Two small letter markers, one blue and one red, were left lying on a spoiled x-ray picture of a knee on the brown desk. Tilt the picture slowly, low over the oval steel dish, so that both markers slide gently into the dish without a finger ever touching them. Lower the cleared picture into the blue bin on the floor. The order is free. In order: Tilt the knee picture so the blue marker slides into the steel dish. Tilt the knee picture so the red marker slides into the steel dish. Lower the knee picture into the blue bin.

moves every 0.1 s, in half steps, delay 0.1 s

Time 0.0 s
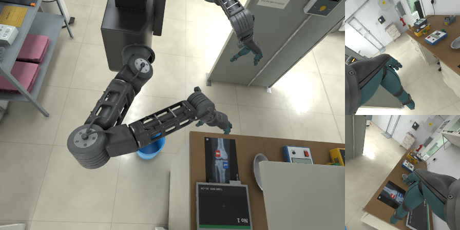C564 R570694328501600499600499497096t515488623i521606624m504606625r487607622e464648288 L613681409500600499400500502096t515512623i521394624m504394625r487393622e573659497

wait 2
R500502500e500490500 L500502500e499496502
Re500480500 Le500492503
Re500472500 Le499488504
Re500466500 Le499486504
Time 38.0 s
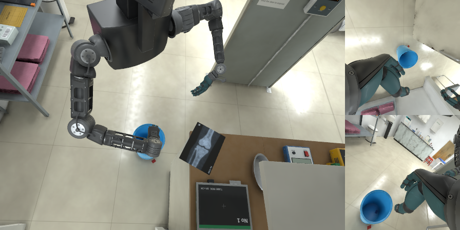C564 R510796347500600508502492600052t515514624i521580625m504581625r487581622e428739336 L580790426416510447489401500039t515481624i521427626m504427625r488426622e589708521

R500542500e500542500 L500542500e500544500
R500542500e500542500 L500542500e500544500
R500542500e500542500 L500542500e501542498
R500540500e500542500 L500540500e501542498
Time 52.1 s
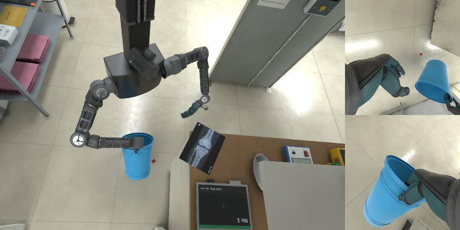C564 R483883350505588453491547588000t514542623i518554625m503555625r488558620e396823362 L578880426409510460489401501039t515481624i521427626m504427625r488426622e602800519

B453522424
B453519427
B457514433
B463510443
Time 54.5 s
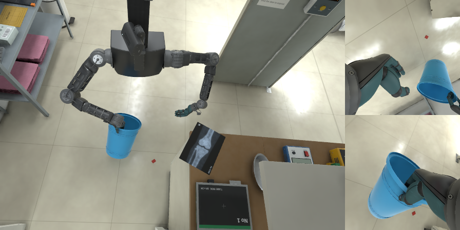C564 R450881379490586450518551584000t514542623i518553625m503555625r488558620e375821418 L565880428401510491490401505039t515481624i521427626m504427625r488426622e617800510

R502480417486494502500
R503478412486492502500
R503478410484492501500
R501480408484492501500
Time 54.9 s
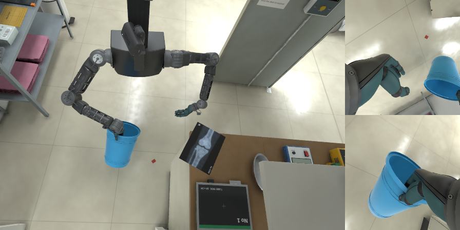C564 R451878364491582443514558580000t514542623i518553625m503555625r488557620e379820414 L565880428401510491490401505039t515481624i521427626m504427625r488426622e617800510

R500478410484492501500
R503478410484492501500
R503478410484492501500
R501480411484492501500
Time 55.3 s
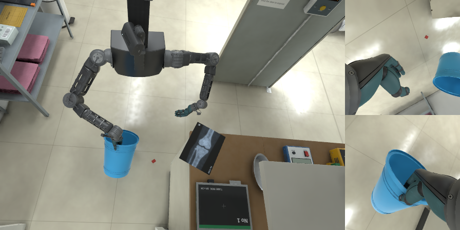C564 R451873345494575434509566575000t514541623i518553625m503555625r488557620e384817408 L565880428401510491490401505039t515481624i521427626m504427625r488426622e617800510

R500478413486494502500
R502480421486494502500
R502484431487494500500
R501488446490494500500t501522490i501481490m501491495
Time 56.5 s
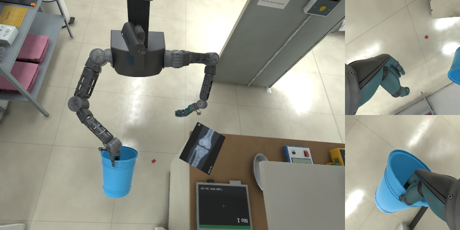C564 R451867316498564423501577564000t513541624i517553625m503554624r488557620e394812400 L565880428401510491490401505039t515481624i521427626m504427625r488426622e617800510

R498500499
R501508498i499483492m501491496r500499500e501508498 L498510499e500510500
R503522500e500522500 L501524498e500526500
R502540501e500538500 L503542500e501540498
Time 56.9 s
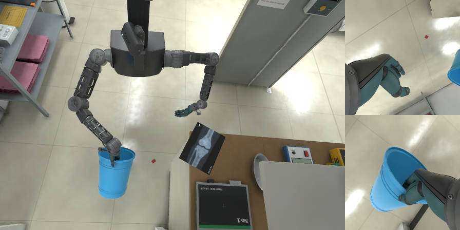C564 R451869316498564423502577564000t513541624i519553625m503555625r488558620e394814400 L565881428401510491490401505039t515481624i521427626m504427625r488426622e616802510

R500550500i502480490e500546500 L500552500e500548497
R497552500e500548500 L498552499e500550497
R498546499e500546500 L498548499e500546500
R498540499t502523490i500481491m501492496r500499500e500544500 L498544499e500544500
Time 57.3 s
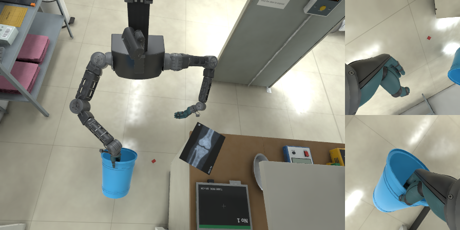C564 R451878316498564423502577564000t513541624i519553625m503554625r488557620e394821400 L565890428401510491490401505039t515481624i521427626m504427625r488426622e616809509

R501534498e498540499 L500538500e502540501
R502524501i499483492e497534498 L501526498e501532506
Re498520499
R498498499
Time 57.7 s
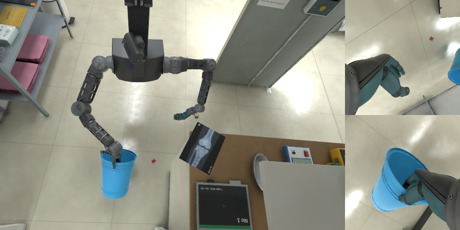C564 R451886317498564423502577564000t515541624i522553625m503554625r488557621e394831400 L565899428401510491490401505039t515481624i521427626m504427625r488426622e617818510

hold
Ri497484492r500497499
hold
R502500501 L500500500
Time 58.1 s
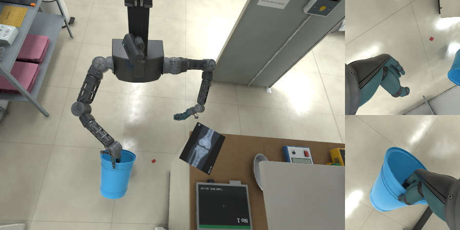C564 R451885316498564423502577564000t515541624i522552625m503555625r488557621e394831400 L565898428401510491490401505039t515481624i521427626m504427625r488426622e617818510

R502504501497500500500i501481490
R502510501494500501500i502479490
R501518506492500501500
R499526512490500500500
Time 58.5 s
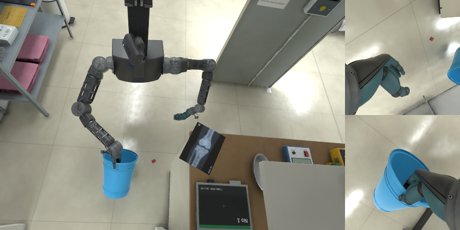C564 R451887317498562422501578562000t514541624i520553625m503554625r488556620e393832401 L565898428401510491490401505039t515481624i521427626m504427625r488426622e617818510

R500536517486498499500t502523490i500482491
R500540523483500500500
R501538528480500500500
R500534533477500500500
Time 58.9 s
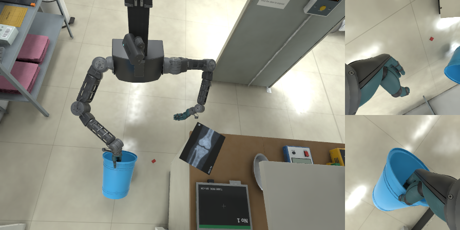C564 R451893320498556417501583556000t514541624i519553625m503554625r488555620e391835404 L565898428401510491490401505039t515481624i521427626m504427625r488426622e617818510

R498534536477500500500i500480491m501493497
R500532537478500499500
R501530538478500499500
R500528540477500500500i498482491
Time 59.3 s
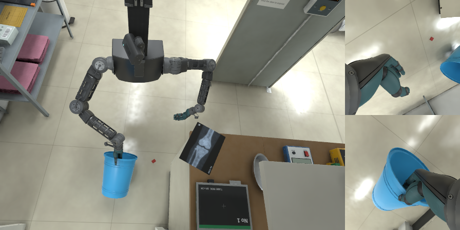C564 R452901327498541409501591541000t515541624i522553625m504555625r488556620e385840411 L565898428401510491490401505039t515481624i521427626m504427625r488426622e617818510

R500528540477500500500
R498528539479500502500
R501530538480500500500
R501528538478500499500
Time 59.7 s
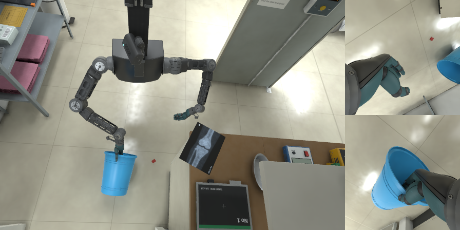C564 R452906336498528404500596528000t515541624i522553625m504555625r488556620e382845417 L565898428401510491490401505039t515481624i521427626m504427625r488426622e617818510

R500528540477500500500
R498528539477500500500
R500526537477500500500
R500522533477500500500
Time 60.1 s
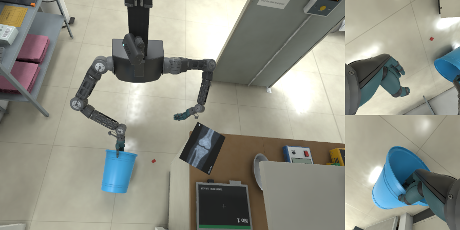C564 R452912344498515401501599515000t515541624i522553625m504555625r488556620e381849423 L565898428401510491490401505039t515481624i521427626m504427625r488426622e617818510

R501520528480500500500
R500516523483500500500
R500512517486500502500
R500508513489500502500
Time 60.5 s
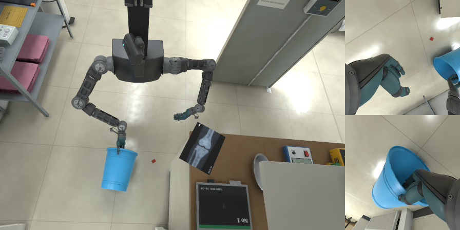C564 R452916350498503400500600503000t515541624i522553625m504555625r488556620e382853427 L565898428401510491490401505039t515481624i521427626m504427625r488426622e617818510

R500506507490500500500
hold
R500500500
hold
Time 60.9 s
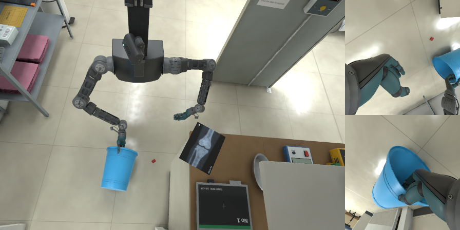C564 R452917351498500400500600500000t516541624i522553625m504555625r488556620e382853428 L565898428401510491490401505039t515481624i521427626m504427625r488426622e617818510

Rt500522491r500497499
hold
R499500502
R499498504493500500500
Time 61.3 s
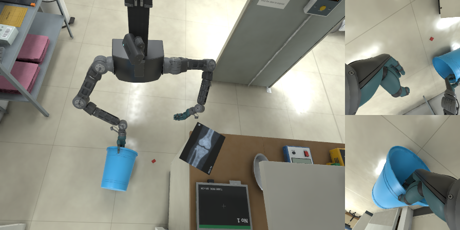C564 R452917351498500400500600500000t515541624i522553625m504555625r488556620e382853428 L565898428401510491490401505039t515481624i521427626m504427625r488426622e617818510

R499498512490500500500
R500498517487500500500
R500498523486500502500
R501498528484500501500
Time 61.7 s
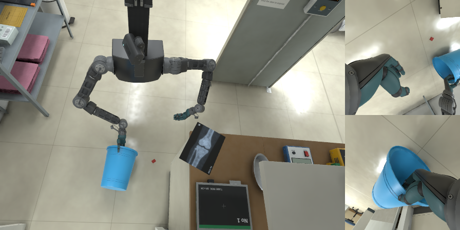C564 R452917354498495400500600495000t515541624i522553625m504555625r487556620e382854429 L565898428401510491490401505039t515481624i521427626m504427625r488426622e617818510

R500498533483500500500
R500498533480500500500
R500500533480500500500
R500502533480500500500
